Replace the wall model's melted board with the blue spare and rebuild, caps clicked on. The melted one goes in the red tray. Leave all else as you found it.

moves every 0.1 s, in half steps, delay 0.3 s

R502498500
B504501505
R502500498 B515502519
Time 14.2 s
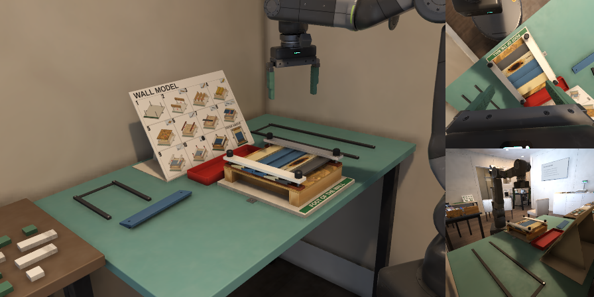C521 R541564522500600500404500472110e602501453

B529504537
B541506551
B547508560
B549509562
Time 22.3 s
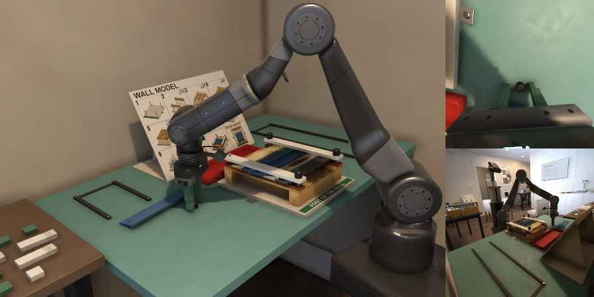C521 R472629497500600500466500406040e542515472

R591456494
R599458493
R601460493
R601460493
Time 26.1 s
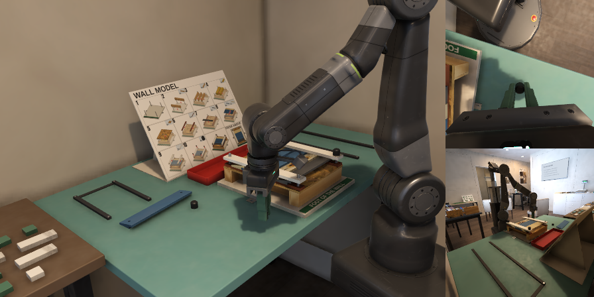C521 R515623463501600501466501406018e584500461

R500510502
R502504500
hold
hold
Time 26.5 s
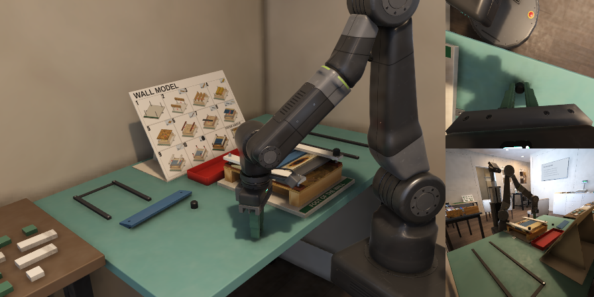C521 R512630460500600501466501406018e573502458

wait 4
R500500502
R500500504
hold
hold
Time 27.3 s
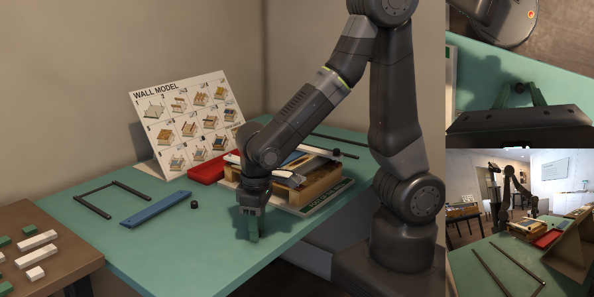C521 R512631459500600501466501406040e573502458

hold
R502484500
R502468502
R509454515
R516444529
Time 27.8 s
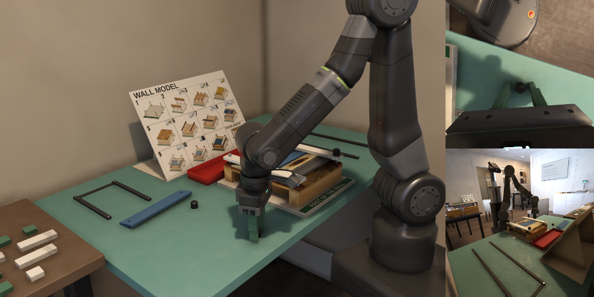C521 R512630460500600501466501406040e572502458

R530440552
R541440571
R548440580
R551442578
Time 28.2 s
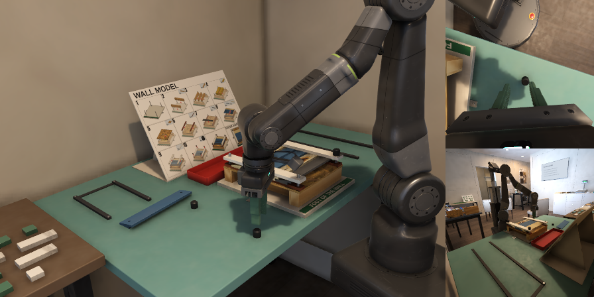C521 R514620464500600501466501406040e582500461

R551454574500500498500
R551466572
R559476576
R568482581
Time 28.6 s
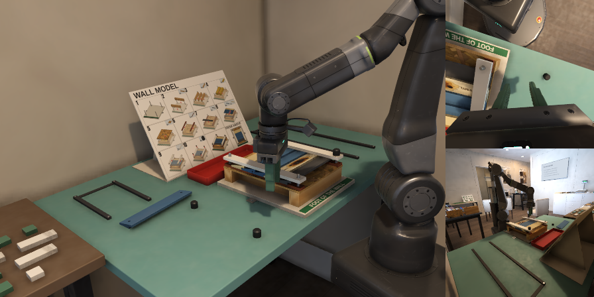C521 R524607481499600500466500406040e599499465

R574486583
R578490582
R581490580
R585490576
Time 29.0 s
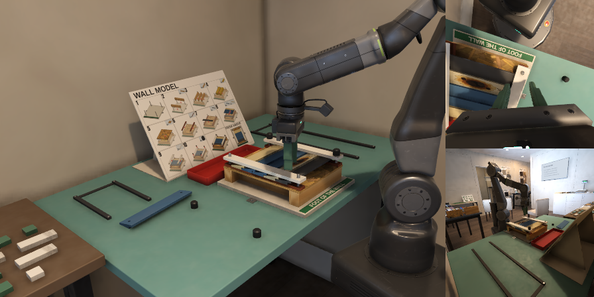C521 R538602497500600500466500406040e610499462

R587490572
R585492568
R576500560500500498500
R565512547
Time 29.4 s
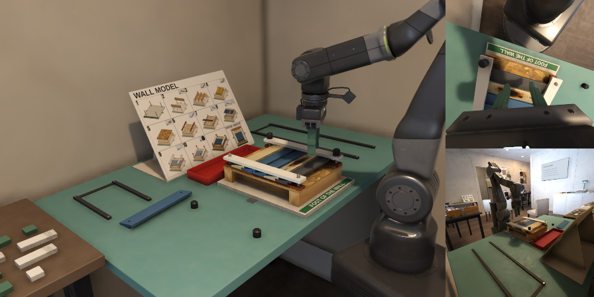C521 R556600514500600500466500406040e614500455

R542532531
R523546516
R510540507
R502524502502500500460
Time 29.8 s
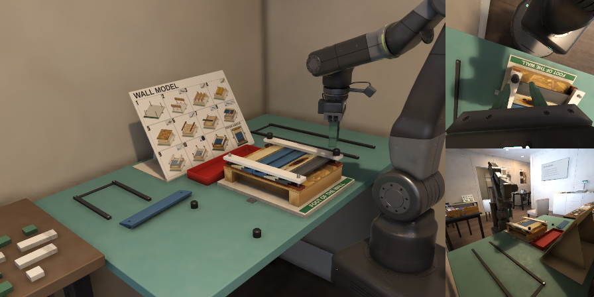C521 R571601525500600499466499406040e609500452

R500512500
R500506500
hold
hold
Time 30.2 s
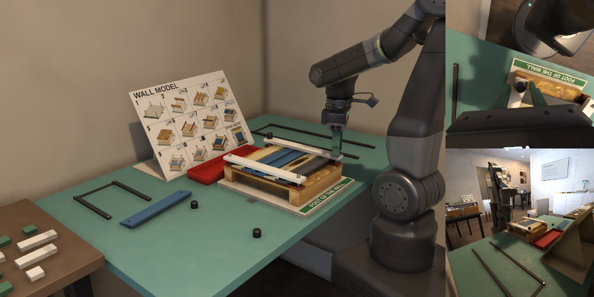C521 R573608526500600500466500406040e605499456

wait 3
R500490502
R502478504
R507462509
R515458515
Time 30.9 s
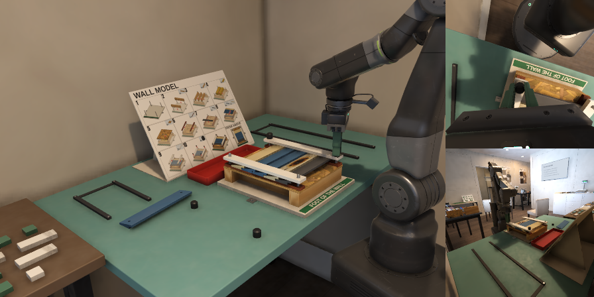C521 R573608526500600500466500406018e605499456

R528474526
R543500539
R553532550
R558556554
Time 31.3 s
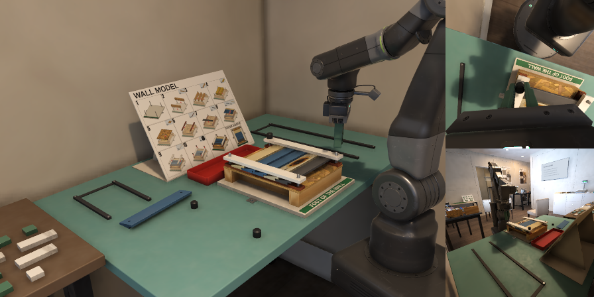C521 R574601528500600500466500406018e607500453

R562568557
R564570557
R564570557
R560568554
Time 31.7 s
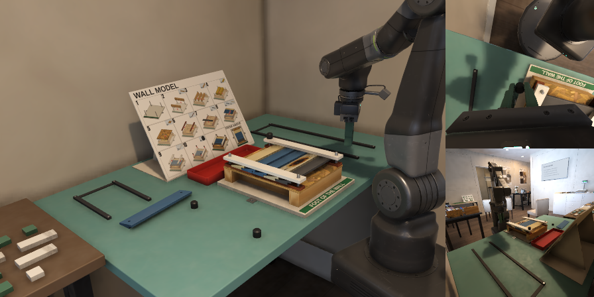C521 R585607538499600500466499406018e600499461

R549562544
R536552531
R519534517
R506520506500500500522
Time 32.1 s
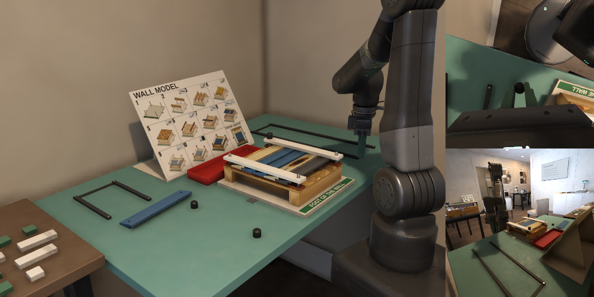C521 R599622550499600499466499406018e595500482

R500510500
hold
R498502498
hold
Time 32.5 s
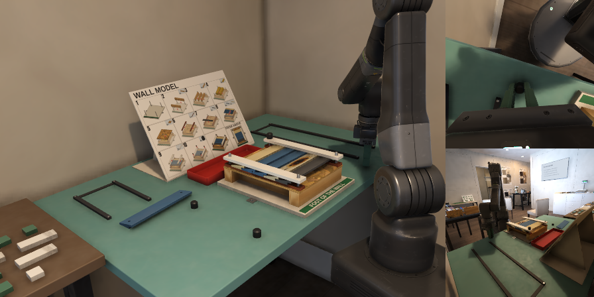C521 R604630554499600499466499406018e595503493

R500500498
hold
hold
hold
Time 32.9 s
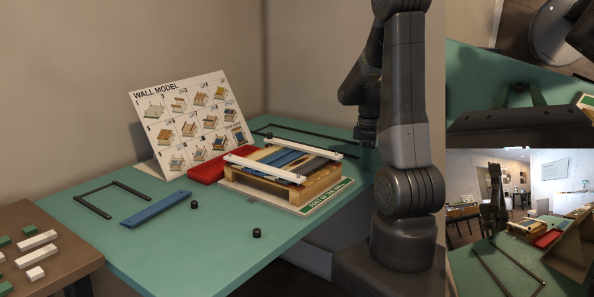C521 R604631554499600499466499406040e595503494

hold
hold
R498498498
hold
R498500498
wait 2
R500486498
R496472500
R482462503
R464456503
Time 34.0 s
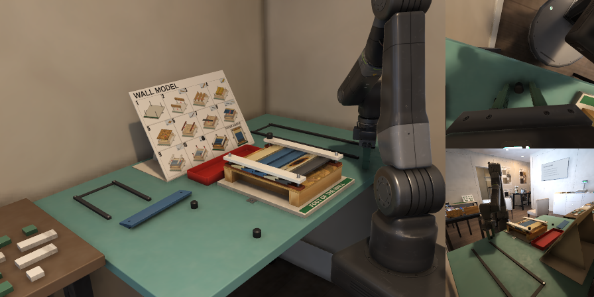C521 R603631554499600499466499406040e595503494

R439458508
R417462514
R405466515500500500500
R403464515
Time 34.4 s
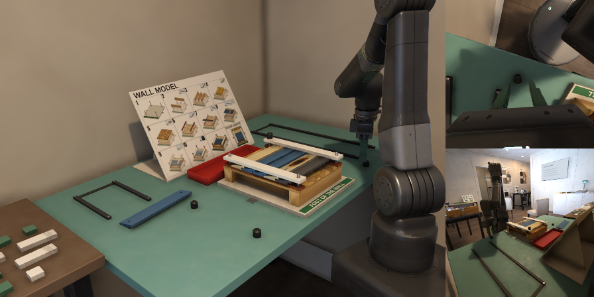C521 R601625554499600499466499406040e595501488

R403464515
R403464515
R403464515
R403464515
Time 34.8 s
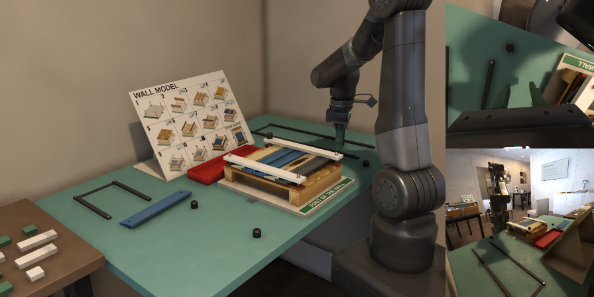C521 R580615558500600500466500406040e591501485

R403466515
R403466515
R405468515500500500500
R409472514
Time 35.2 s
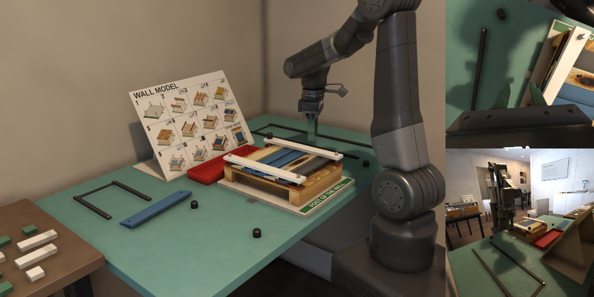C521 R559608561500600500466500406040e586502486

R421486512
R437504510
R459526507
R480540503
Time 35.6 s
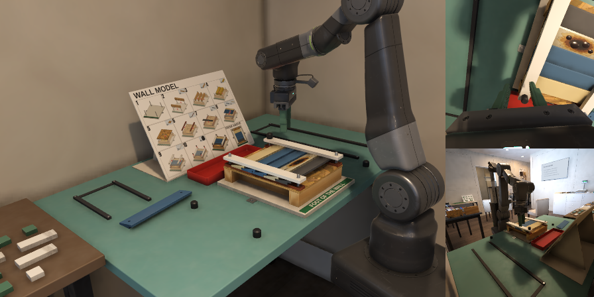C521 R538601565501600500466500406040e578504490

R492534499
R498518500500500502460
R502508498
R502504498
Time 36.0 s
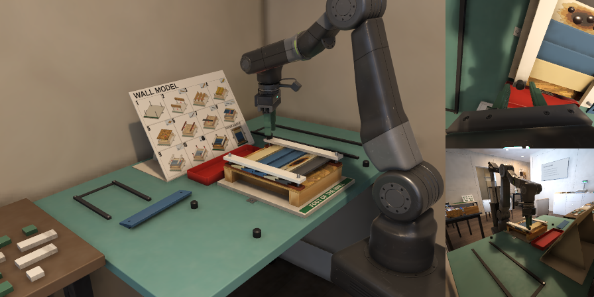C521 R529604567501600500466500406040e571507495

hold
hold
hold
hold
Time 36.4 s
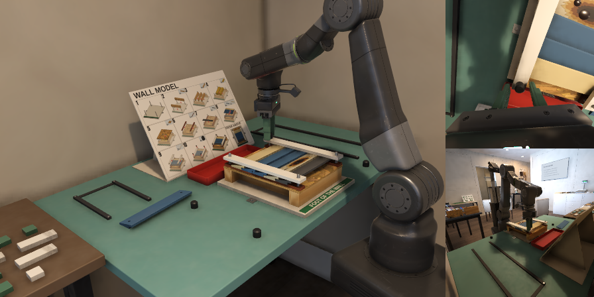C521 R528609567500600499466499406040e570507496

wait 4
R502498496
R504498496
hold
hold
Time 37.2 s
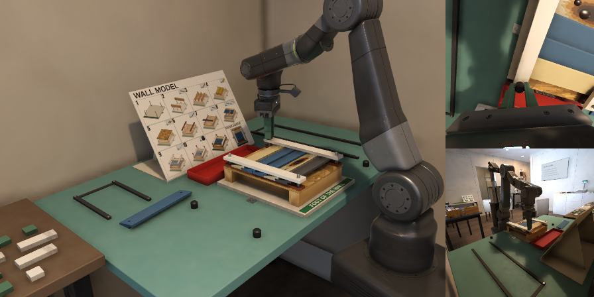C521 R528609567500600499466499406018e570507496

R504488496
R504478498
R504464502
R507458513
R512466531
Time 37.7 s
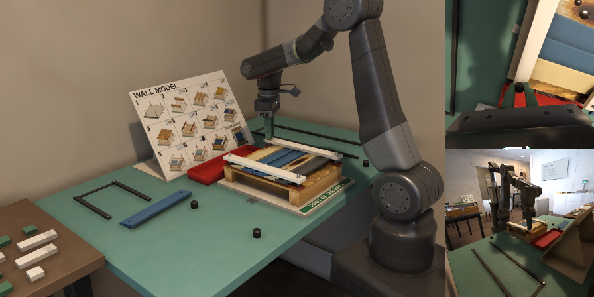C521 R528608567500600500466500406018e571507496

R517486545
R518520551
R518548553
R518568553
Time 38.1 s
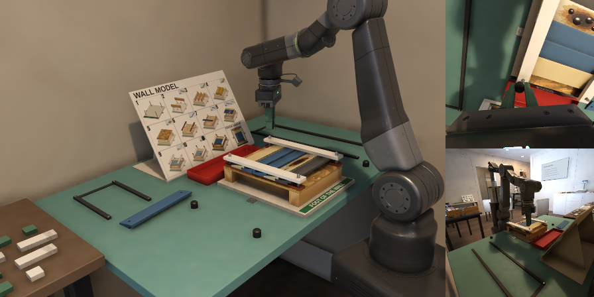C521 R530600570500600500466500406018e572507496

R520578554
R519580549
R517576545
R514564535
